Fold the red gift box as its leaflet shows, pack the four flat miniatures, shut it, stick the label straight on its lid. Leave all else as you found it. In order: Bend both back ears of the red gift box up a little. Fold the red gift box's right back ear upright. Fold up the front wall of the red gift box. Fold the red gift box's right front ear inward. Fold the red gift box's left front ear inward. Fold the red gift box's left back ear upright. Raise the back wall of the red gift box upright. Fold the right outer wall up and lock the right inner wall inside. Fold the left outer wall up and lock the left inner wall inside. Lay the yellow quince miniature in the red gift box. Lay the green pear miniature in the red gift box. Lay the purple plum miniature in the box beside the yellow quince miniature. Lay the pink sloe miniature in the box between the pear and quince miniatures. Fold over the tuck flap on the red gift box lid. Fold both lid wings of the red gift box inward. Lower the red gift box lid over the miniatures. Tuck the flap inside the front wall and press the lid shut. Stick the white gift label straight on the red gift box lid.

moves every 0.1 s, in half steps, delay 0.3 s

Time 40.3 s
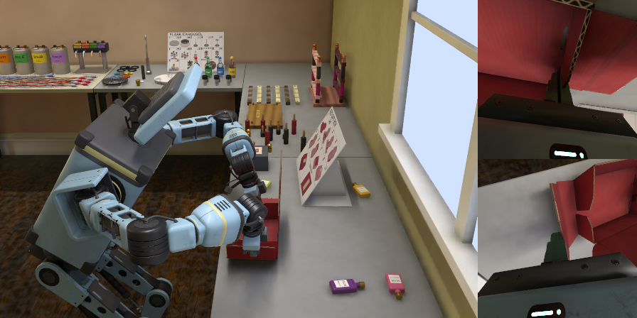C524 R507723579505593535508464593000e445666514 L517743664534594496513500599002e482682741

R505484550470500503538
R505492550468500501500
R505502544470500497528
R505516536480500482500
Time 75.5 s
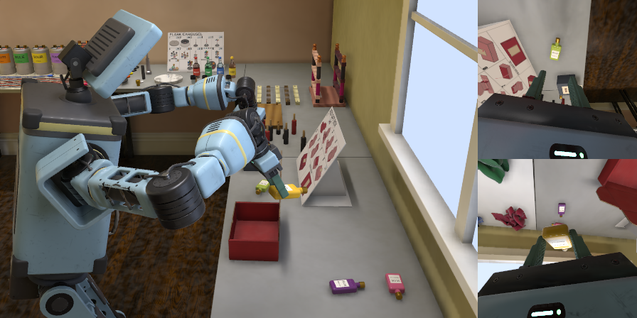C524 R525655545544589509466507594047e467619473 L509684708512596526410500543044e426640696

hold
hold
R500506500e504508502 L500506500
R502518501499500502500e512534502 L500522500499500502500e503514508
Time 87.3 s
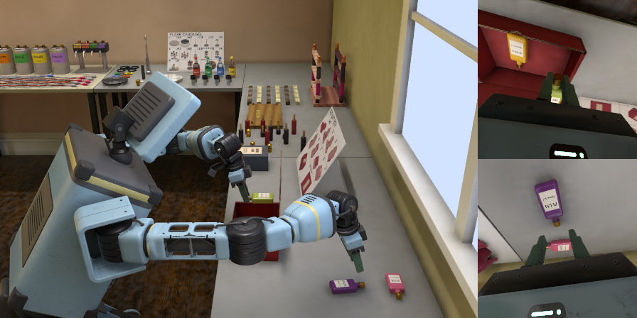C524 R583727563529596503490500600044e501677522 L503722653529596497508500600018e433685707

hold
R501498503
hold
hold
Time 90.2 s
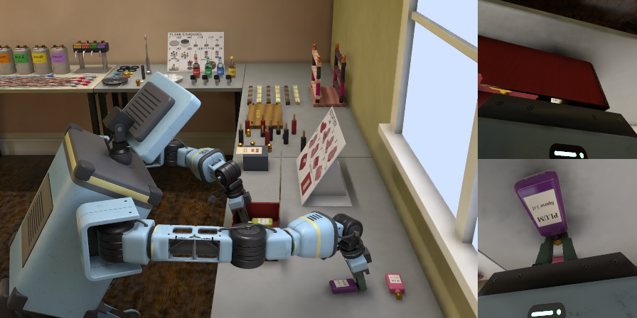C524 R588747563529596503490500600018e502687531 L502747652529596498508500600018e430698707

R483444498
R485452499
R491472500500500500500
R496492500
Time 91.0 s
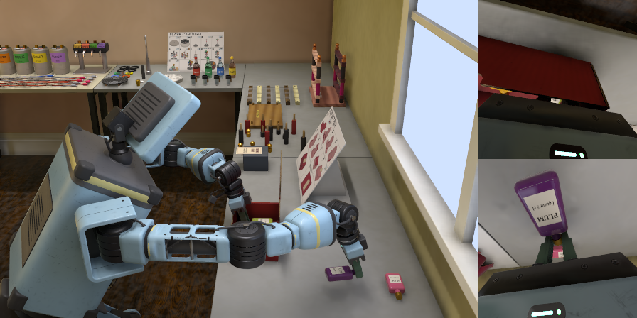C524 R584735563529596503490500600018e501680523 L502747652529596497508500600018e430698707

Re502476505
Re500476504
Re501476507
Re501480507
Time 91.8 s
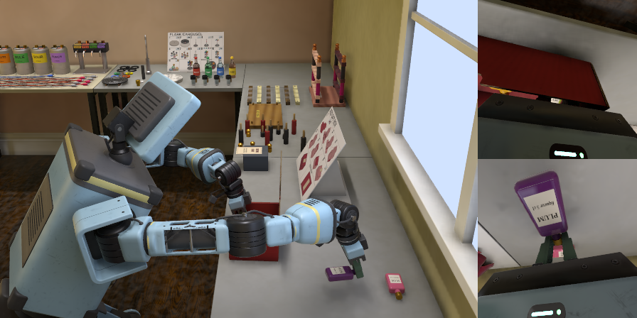C524 R585735562529596503490500600018e501673525 L502747652529596498508500600018e430698707

hold
hold
R472498506506494501500 L500504500
R442498512516488499500 L500508500500498500510
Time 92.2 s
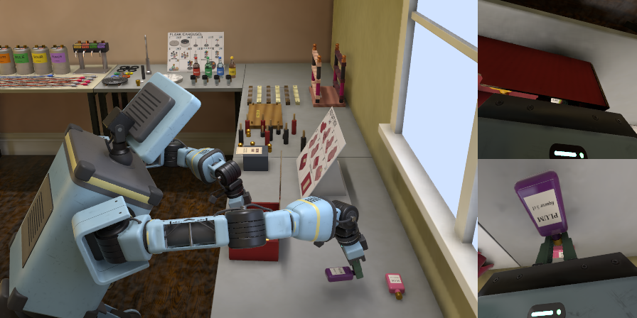C524 R585735563530595503490500600018e501670526 L502747652529596498508500600018e431698707

R422492511521486500500 L500510500
R410488512522486500500e468476402
R402482510522486500500e461488398 L500492500
R396476504521488500500e455502397 L500464500
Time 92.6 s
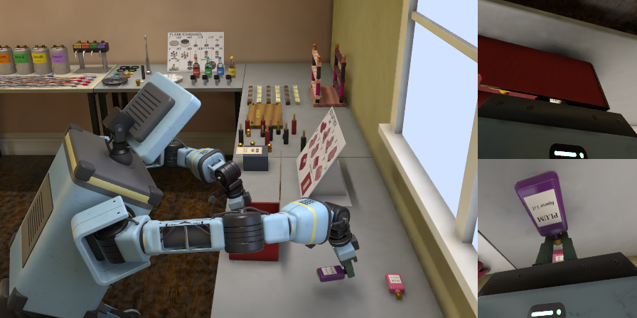C524 R574734564530594514483491598018e498666512 L502748652529596498507500600027e430698707

R396468500518490500500 L501432498
R395464497513494500500 L497414501
R397462502509498500500e460510438 L486412509
R399462508505500503500 L464426522
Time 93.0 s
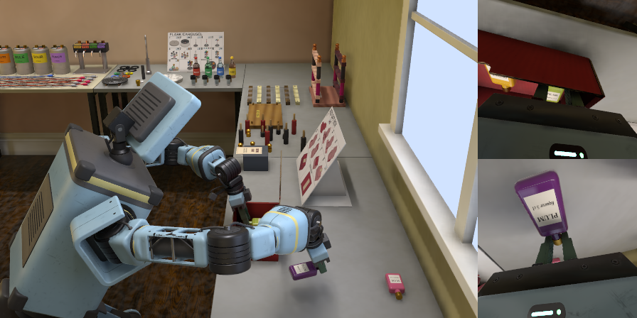C524 R555730566529591529475478594018e491665495 L502742652529596498507500600028e431697707

R403464517500506504500 L444442534
R408464533494510503500 L430456542
R420472553489514503500e524476540 L426466547
R437482573485520503500 L425470549
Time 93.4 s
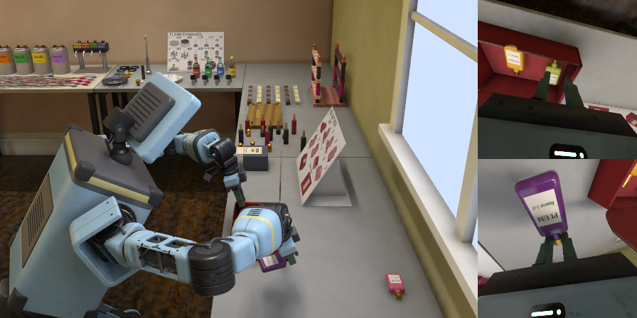C524 R530721568528590534475472593018e481666480 L495723656529596498507500600028e427687712

R459494587482522504500 L432472543
R481500596480520503500 L443476536
R499508597480520503500 L464486522e462488521
R512512597483520502500 L485494508
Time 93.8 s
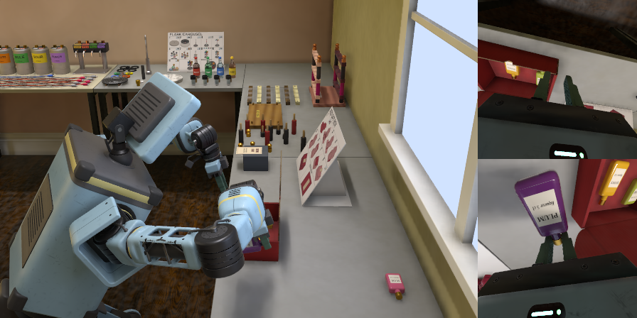C524 R516717583530593520489482598018e490658496 L479716666529596498507500600028e413684723

R519512589486516502500e517488631
R519512576487512500500
R512508549491508500500
R505506521
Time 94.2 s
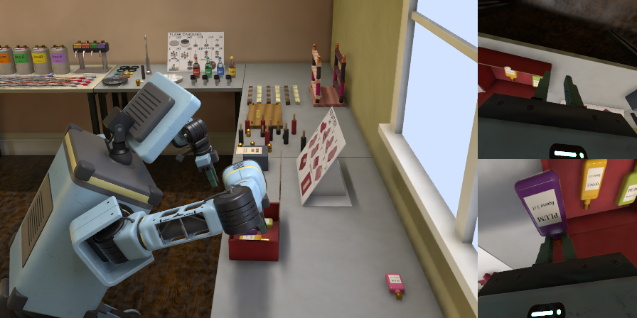C524 R517719602529596505502494600018e496654520 L474714669529596498507500600028e408682725

L500500500
R501498498
hold
R500514500
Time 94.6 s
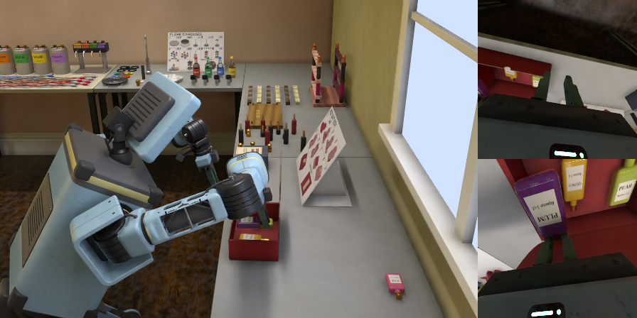C524 R519720611529596498507500600018e497654537 L474714669529596498507500600028e408682725

R500540500500502500500
R500566500
R500580500e510536512
R500576500e507530513
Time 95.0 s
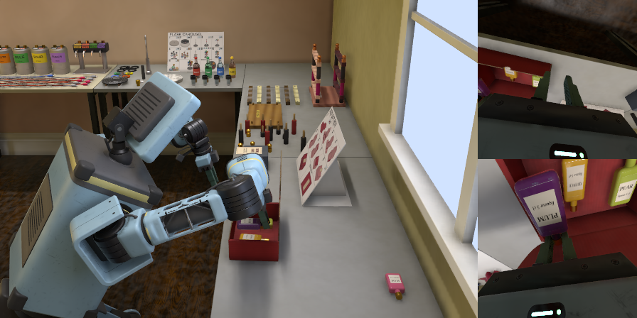C524 R519722611529596498508500600018e497654537 L474714669529596498507500600028e408682725

R498560499
R498546499
R500536500
R500526500
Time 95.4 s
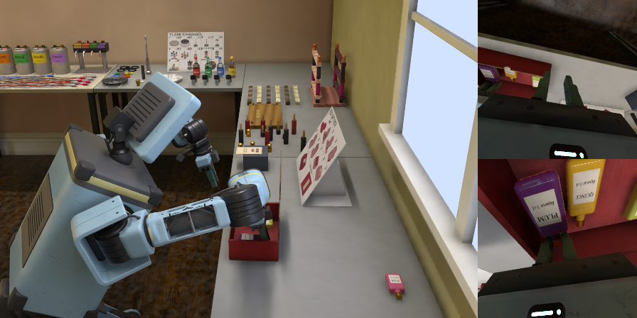C524 R520740611529596497508500600018e500663540 L474714669529596498507500600028e408682725

hold
hold
hold
R500502500 L490500528
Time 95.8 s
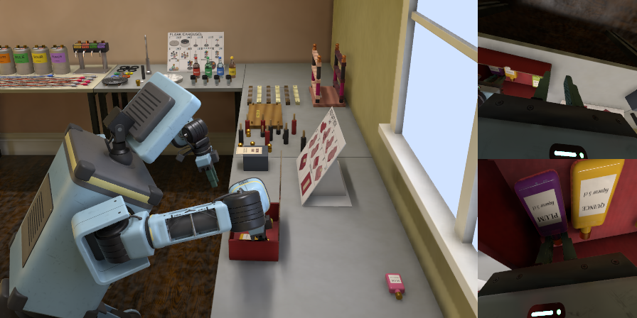C524 R519746611529596497508500600018e500666540 L474714669529596498507500600028e408682725

R500506500500500500510 L477500556
R499506502 L469500576
R499500502 L467500584
R500474500 L470500575
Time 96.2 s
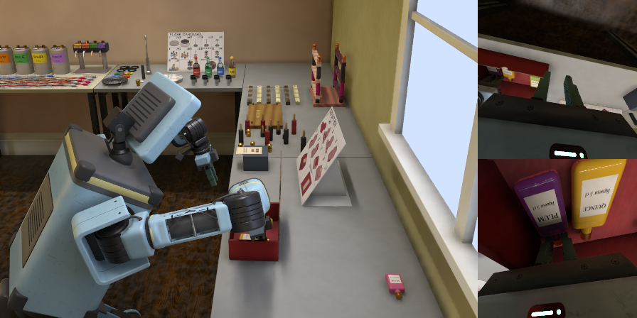C524 R520746610529596498508500600018e500666540 L472714673529596498507500600028e406682726

R502440501 L477500558
R499414497e490450485 L488500532
R489410490500500500540e488448480
R465434468500502500540e489458465 L500500500
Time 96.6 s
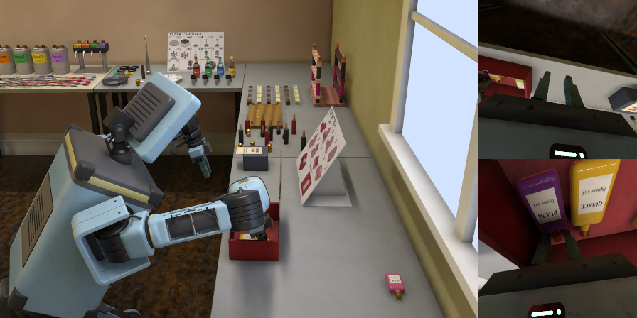C524 R520740611529596498508500600028e500664539 L465714691529596497507501600028e387683732

R443464445500504500540e489466447
R438486429500504500540
R448498418499504502540
R474502407499504502530
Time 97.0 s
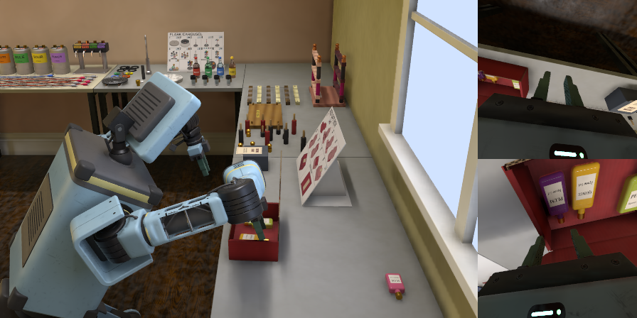C524 R512725604530595498509499600066e497654531 L465714692529596498507500600028e385683732

R500504401499504502500e481504402
R522504403499504502500
R536502406500504500500
R546502409500504500500e472542406
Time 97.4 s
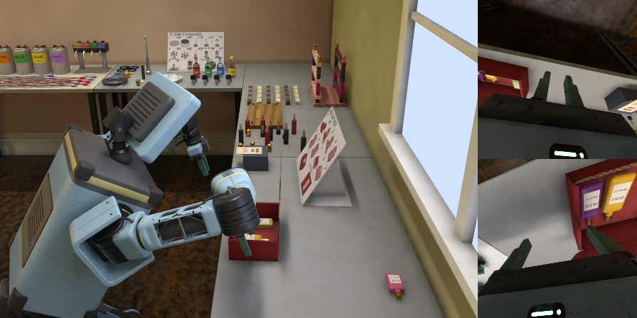C524 R505725587529596497512500599110e496653517 L465714692529596498507500600028e385683732

R554502415498504499500e472542420
R562502420498504499500
R569502425500504500500
R575502431
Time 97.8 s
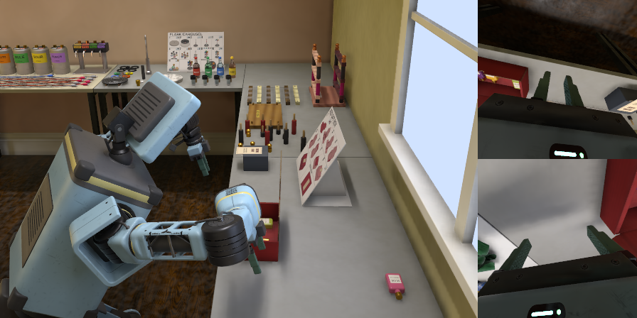C524 R514725566529596496515499599110e490658496 L465714692529596498507500600028e385683732

R579500435498502499500
R584500443498502499500e492504489
R587502451500502500500
R589500452500504500500
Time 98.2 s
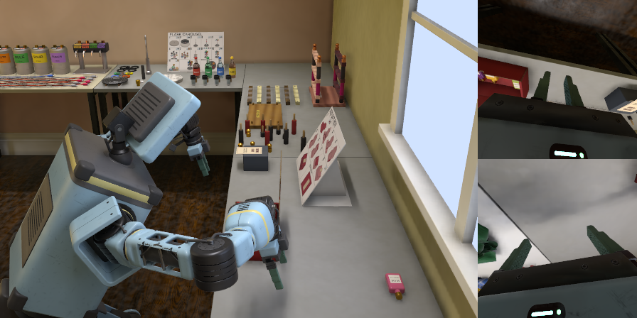C524 R529726550529596496517499599110e484665483 L465714692529596498507500600028e385683732

R588500453
R575500460
R559502470
R532500485
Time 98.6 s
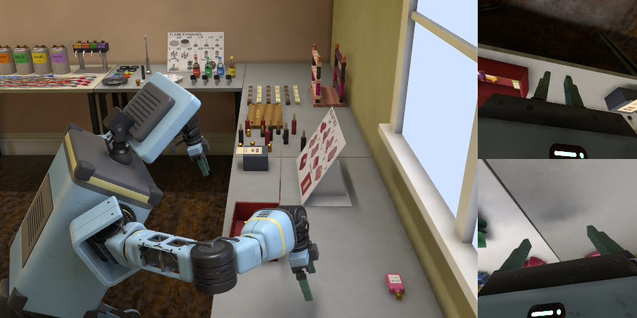C524 R549726538528596495519500598110e483666482 L465714692529596498507500600028e386683732

hold
R500498500
hold
B501500501
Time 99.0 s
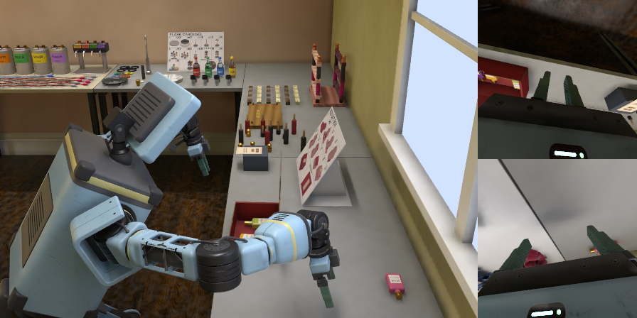C524 R559726532528596495519500598110e486668485 L465714692529596498507500600028e386683732

B509503511
B523508528
B537513544
B546515553
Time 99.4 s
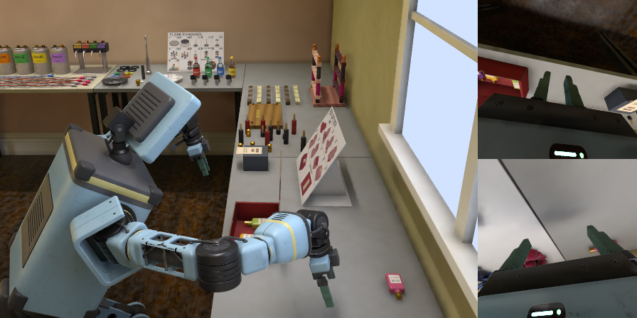C524 R560726535529596495518499598110e488668487 L464713694529596498506500600028e385683733

B545515553
B537513545
B524508528
hold
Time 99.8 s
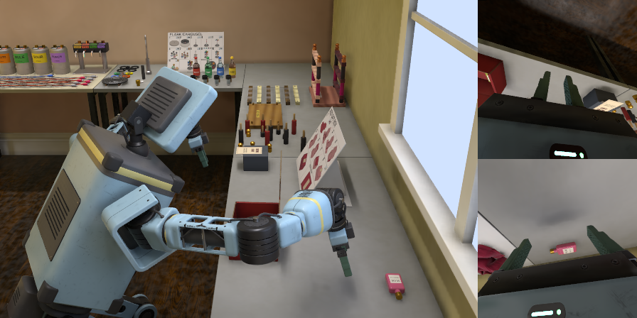C524 R581726577529596499503500600110e515667518 L462714719529596502491500600028e377683746

hold
hold
hold
hold
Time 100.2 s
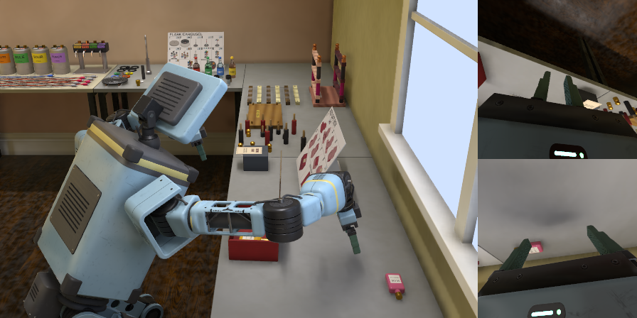C524 R586726592529596500498500600110e524667530 L460714728529596503486501599028e373683750

hold
hold
R518500476
R538500451500502500500
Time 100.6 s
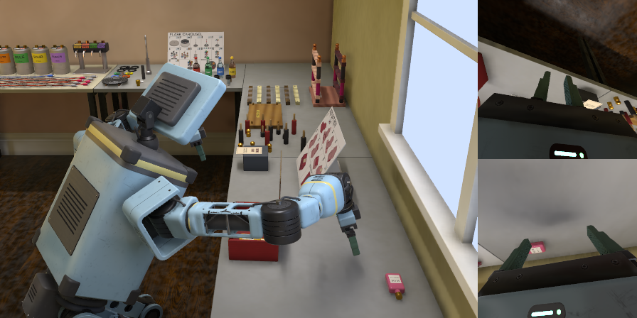C524 R585726590529596501498500600110e523668529 L459714727529596504486500599028e374683749

R551502433500504500500
R557502425500504500500
R558502424500504500500e496506492
R557500425500504500500
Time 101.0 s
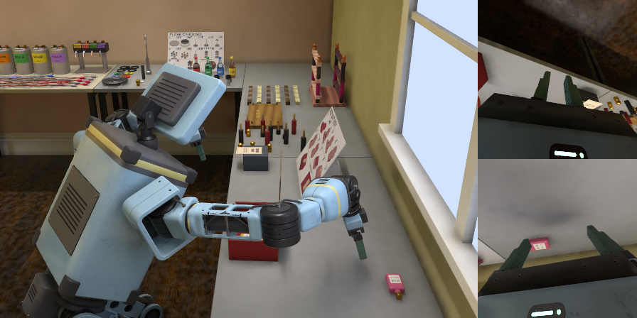C524 R592726581529596500500500600110e522669526 L459714727529596504486500599028e374683749

R552500434498504499500
R539502450
R522500474
hold
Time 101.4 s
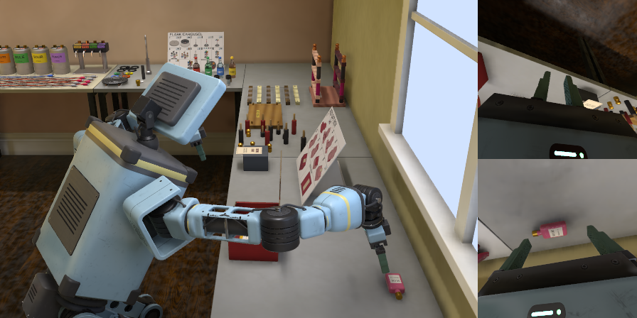C524 R604726565529596500502500600110e522671526 L459714727529596504486500599028e374683749

hold
hold
hold
hold
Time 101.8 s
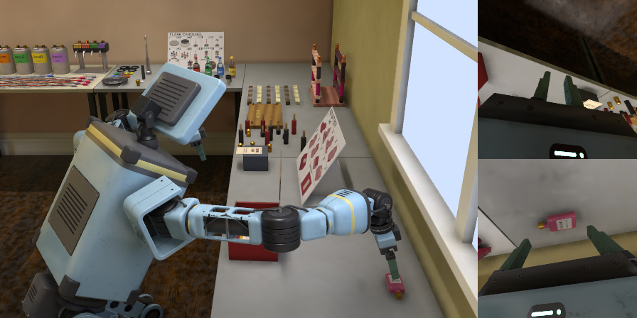C524 R607726561529596499503500600110e523671526 L459714727529596504486500599028e374683749

R498500499
hold
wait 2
R507526498500504500500
R515552497500506500500e509514518
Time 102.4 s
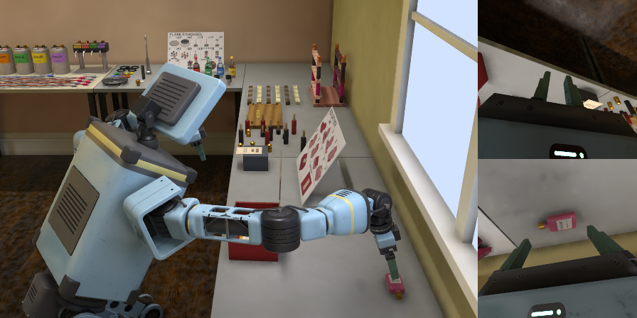C524 R607726561529596499503500600110e523671526 L459714727529596504486500599028e374683749

R517560498500506500500e512514520
R514554499
R513544497500502500500
R510534498
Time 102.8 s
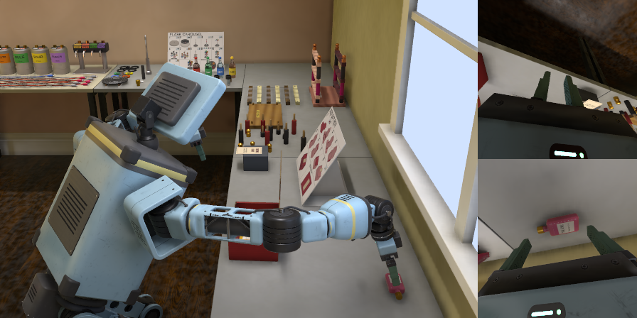C524 R609735561529596498506500600110e524674529 L459714727529596504486500599028e374683749

R508530499
R510530501
R506518499
hold
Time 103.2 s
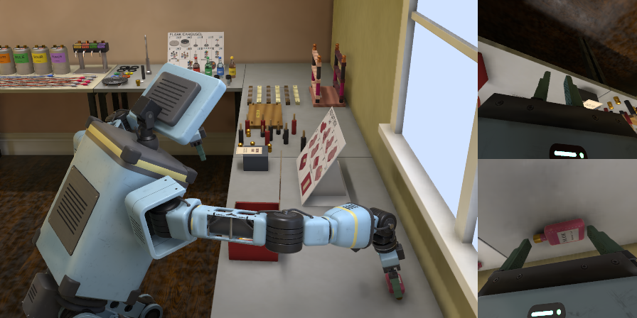C524 R612744560529596498507500600110e526678533 L459714727529596504486500599028e374683749

R500498500
R500500500500500500460
R500500500500500500460
R500500500500500500460
